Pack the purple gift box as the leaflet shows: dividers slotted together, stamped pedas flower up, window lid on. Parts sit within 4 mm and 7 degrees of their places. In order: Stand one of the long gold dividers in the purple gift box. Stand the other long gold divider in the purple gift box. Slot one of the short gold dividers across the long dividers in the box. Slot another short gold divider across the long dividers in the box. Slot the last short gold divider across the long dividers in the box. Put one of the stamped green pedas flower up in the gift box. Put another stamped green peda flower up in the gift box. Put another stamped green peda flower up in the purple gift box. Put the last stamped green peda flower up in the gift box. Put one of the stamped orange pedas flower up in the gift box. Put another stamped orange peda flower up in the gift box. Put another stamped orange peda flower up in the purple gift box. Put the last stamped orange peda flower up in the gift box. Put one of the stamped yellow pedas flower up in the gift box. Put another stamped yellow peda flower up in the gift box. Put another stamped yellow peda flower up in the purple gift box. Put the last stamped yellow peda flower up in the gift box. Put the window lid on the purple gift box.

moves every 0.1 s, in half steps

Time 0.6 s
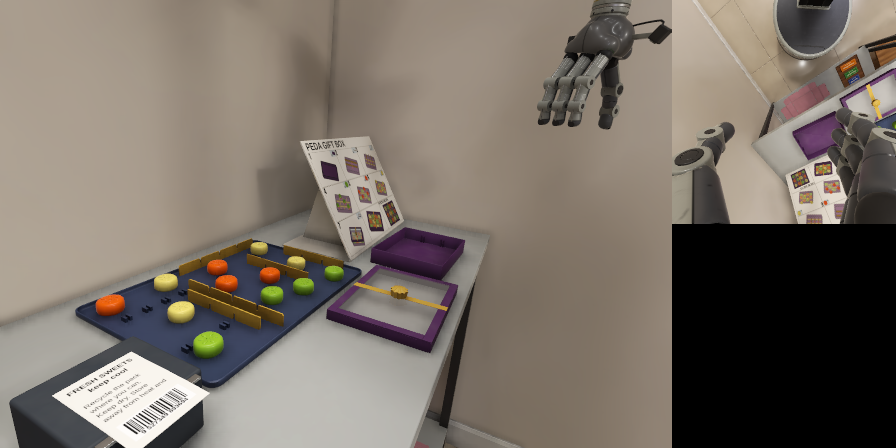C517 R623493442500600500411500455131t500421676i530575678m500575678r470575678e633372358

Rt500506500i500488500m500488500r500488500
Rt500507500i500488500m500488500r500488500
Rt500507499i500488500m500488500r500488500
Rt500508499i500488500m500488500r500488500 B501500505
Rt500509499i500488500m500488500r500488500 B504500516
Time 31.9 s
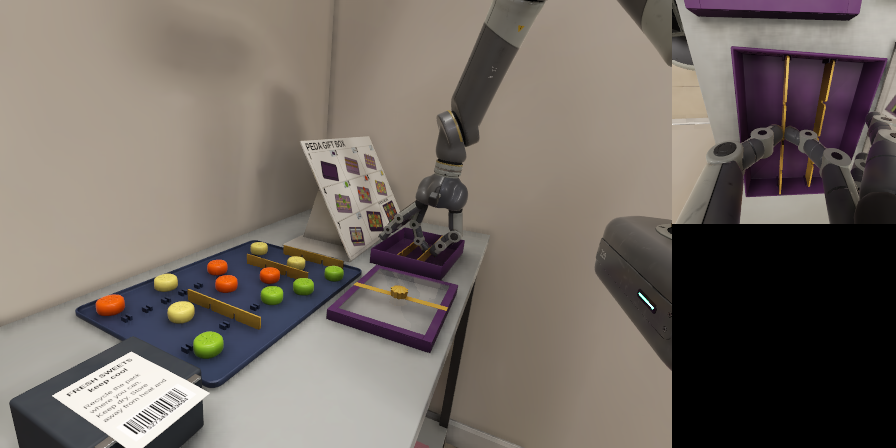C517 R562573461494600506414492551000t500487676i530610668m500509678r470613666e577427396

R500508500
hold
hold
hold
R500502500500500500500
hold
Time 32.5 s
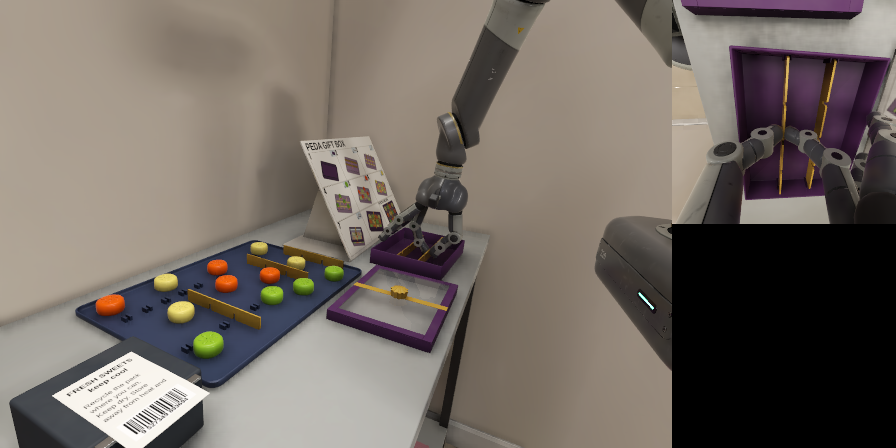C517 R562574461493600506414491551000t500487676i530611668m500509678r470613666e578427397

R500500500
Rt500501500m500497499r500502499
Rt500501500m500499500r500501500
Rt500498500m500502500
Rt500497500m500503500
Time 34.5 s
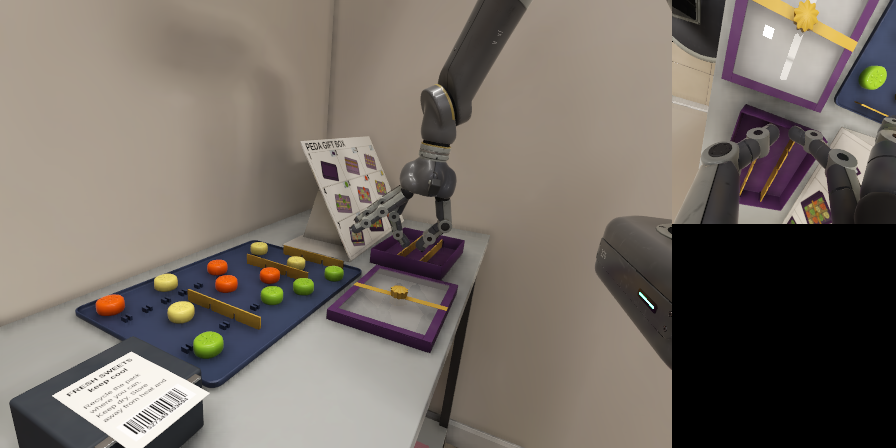C517 R544562437492600503401491513012t500481676i530623658m500516678r470624657e576416380

R439500430498464501500i500502498
R437500434498464501500
R431500435498464501500
R423500438498464501500
R420500440498464501500
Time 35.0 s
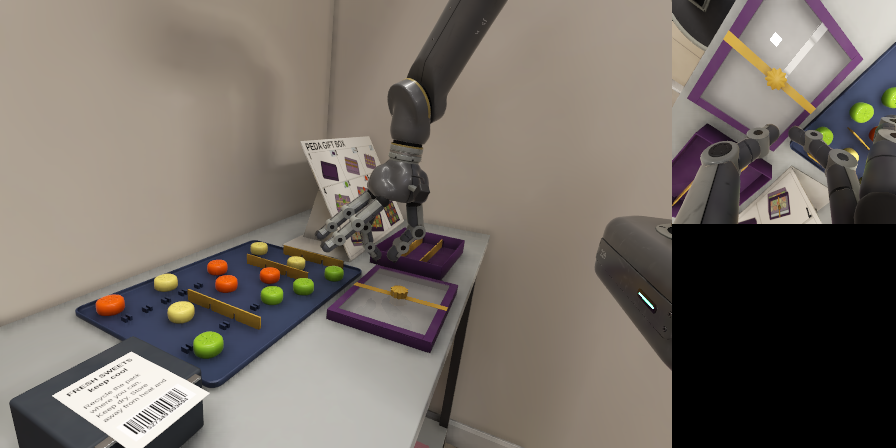C517 R525562419491600499403491478012t500481676i530622659m500516678r470624657e572415375

R415500443498464501500
R410500444498464501500
R407500449498464501500
R407500453498466501500
R404500456498466501500
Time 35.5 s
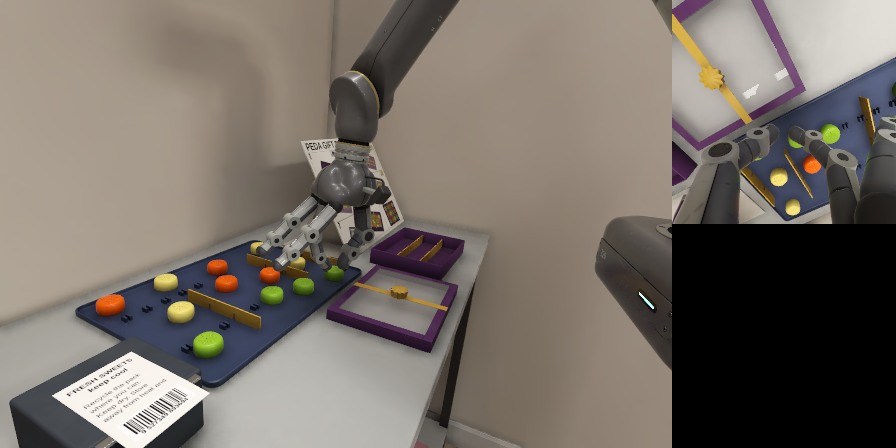C517 R501562404492600495416490447012t500481676i530622659m500516678r470624657e561419373

R400500458501468502500
R402500459501468502500
R402500459498468501500
R402504459498468501500
R403508461498468501500
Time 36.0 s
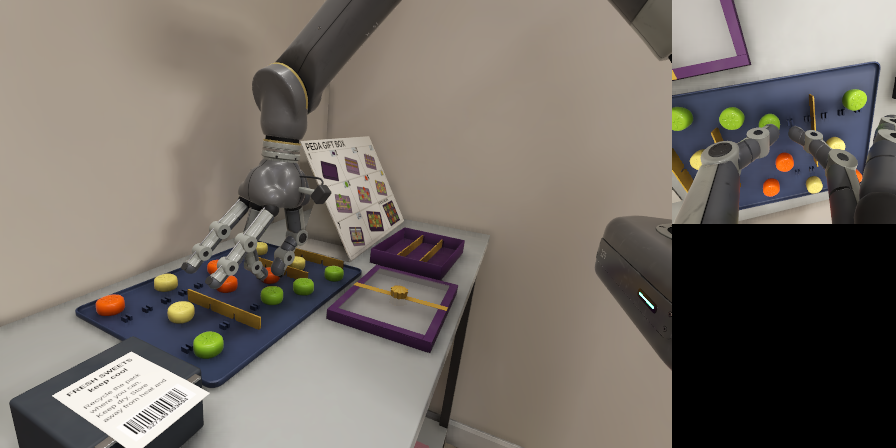C517 R473563393494599492437490423012t500481676i530622659m500516678r470624657e547428374

R415512465499472503500
R433520475501478502500
R458518484501486502500
R483510492
hold
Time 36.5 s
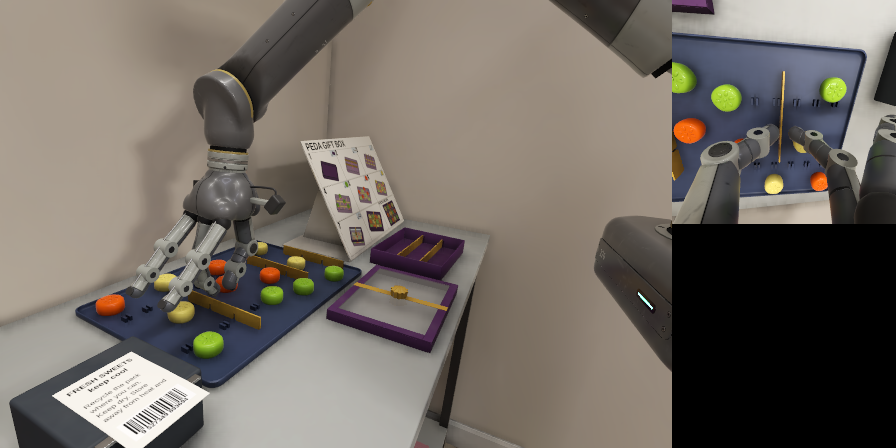C517 R458566387495599491451490413012t500481676i530622659m500516678r470624657e537437374

hold
hold
R500518500
R501536502
R501542502
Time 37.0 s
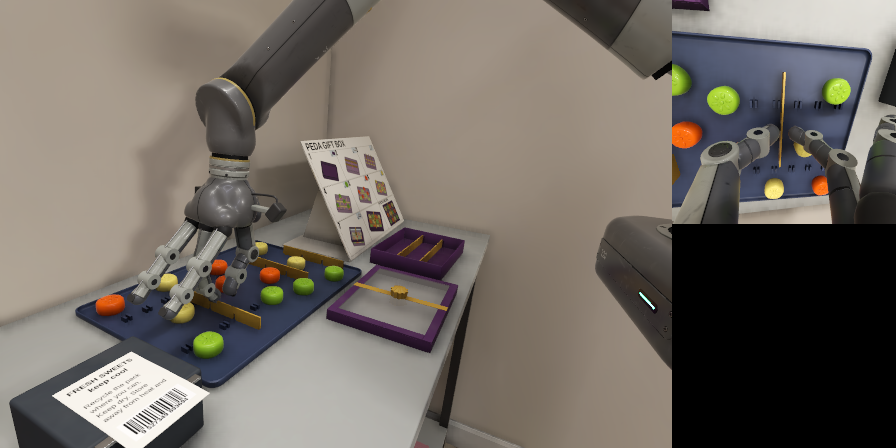C517 R458570387495599491451489413012t500481676i530622659m500516678r470624657e536439375

R498532501t500505500i500502498m500495500
R500520500
R500508500t500505500m500494500
Rt500505500m500494500
Rt500505500m500495500
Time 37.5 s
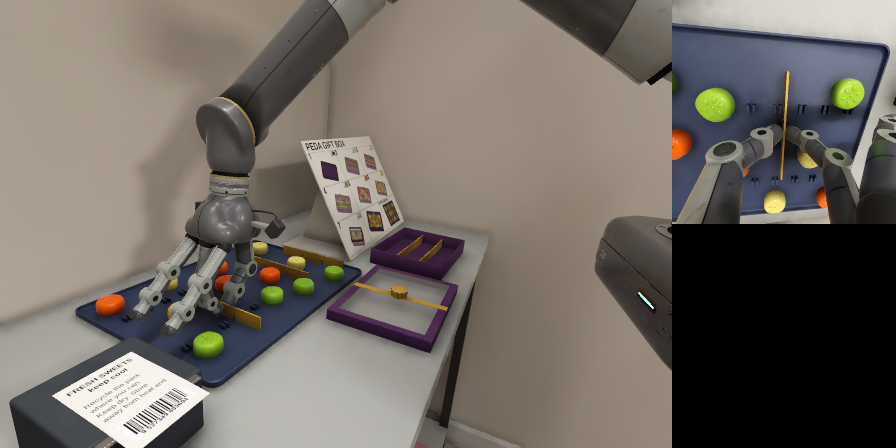C517 R458575387494599491451489413001t500486676i530621660m500511679r470624657e534442376

Rt500501499m500497498
Rt500502498i500500499m500495497r500495504
R501496502i500498501r500493506
R505474504t500505499i500498502m500494498r500493506
R512448507i500499500r500492506
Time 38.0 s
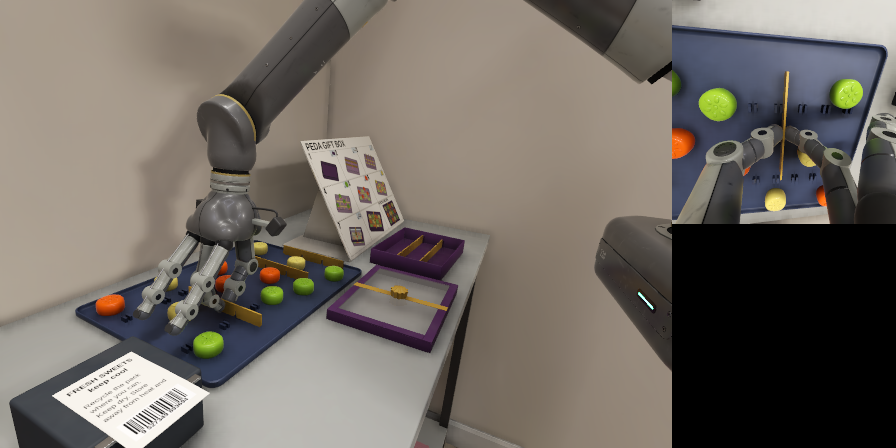C517 R458573387494599491451489414000t500487676i530616665m500509678r470619662e535440376

R531436522500502500500
R554438539
R568452553498500501500r500497502
R576468558
R580484560500502500500
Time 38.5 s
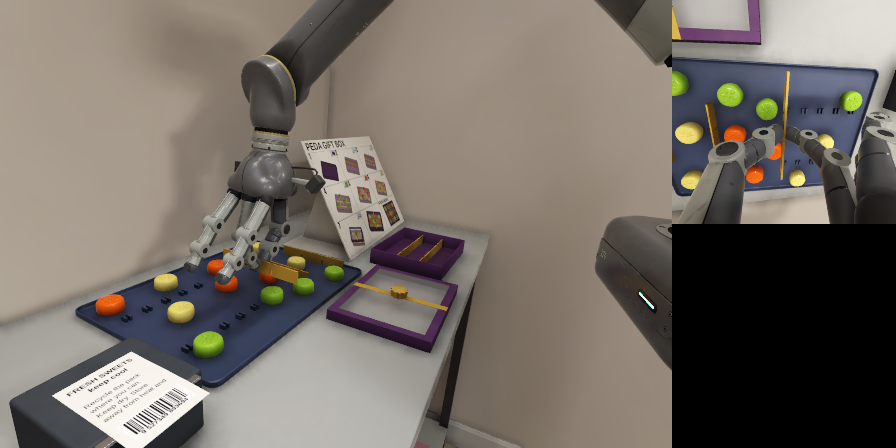C517 R473559398493599491451489414000t500488676i530612668m500510678r470612667e550428378

R580492560e547474510
R581496562501500502500
R581498562
R584500562
R583500560
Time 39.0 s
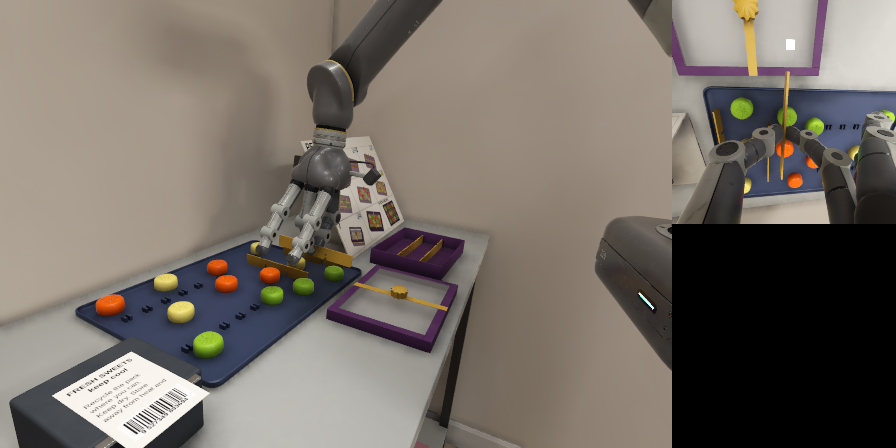C517 R496558415492599492450488414000t500488676i530611668m500510678r470612667e563422382

R581502562502502499500
R581502562503502501500
R583500560
R583498560
R581500562501500502500
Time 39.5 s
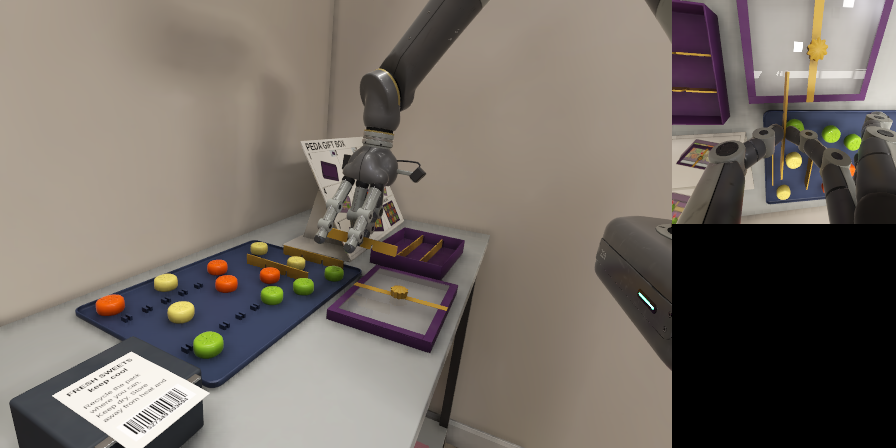C517 R518558432491599493450489414000t500488676i530611668m500510678r470612667e576420387

R581502562
R582502559500502500500
R580506560500502500500
R580512560501502502500
R577516559
